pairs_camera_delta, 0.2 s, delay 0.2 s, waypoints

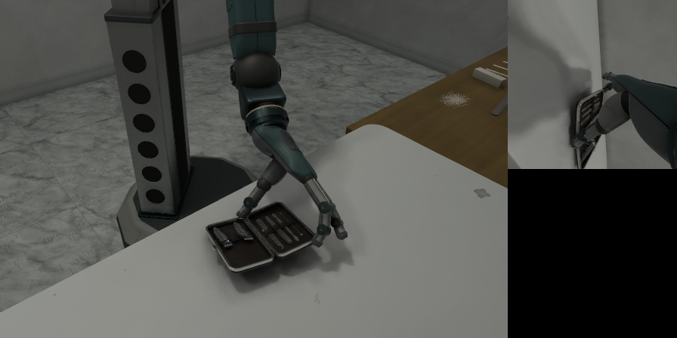R 28 80 605, -34 94 0, 78 28 -55, 96, tips 13 -6 124, 27 144 96, 3 124 115. Camera 451, 3 -79 -61

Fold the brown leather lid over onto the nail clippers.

position x=+0 y=-1 z=-1 rotation rx=+0.2 ry=+0.2 rz=+0.0 thumb thumb_x=+2 thumb_y=+3 thumb_z=+1 index index_x=+0 index_y=+0 index_z=+0 middle middle_x=+0 middle_y=-3 middle_z=+1
